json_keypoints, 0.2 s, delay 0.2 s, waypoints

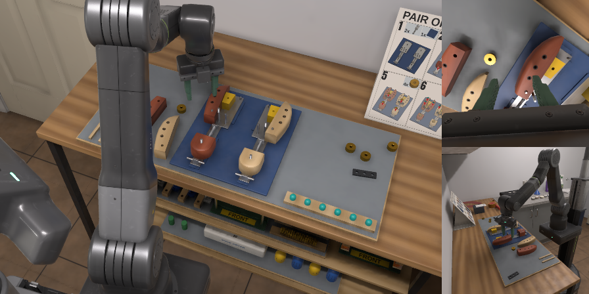R 572 21 95, 0 0 -100, 51 -86 0, 56. Base. Camera -282 -285 993, 60 18 -78, 28 -96 0
{"arm": {"points": [571.7, 20.8, 215.5, 552.5, 53.9, 95.5, 591.4, -11.7, 95.4]}, "base": [0.0, 0.0, 0.000]}

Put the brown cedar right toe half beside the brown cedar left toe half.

{"arm": {"points": [561.3, 52.8, 217.9, 526.7, 69.4, 98.0, 595.6, 36.8, 97.9]}, "base": [0.0, 0.3, 0.000]}
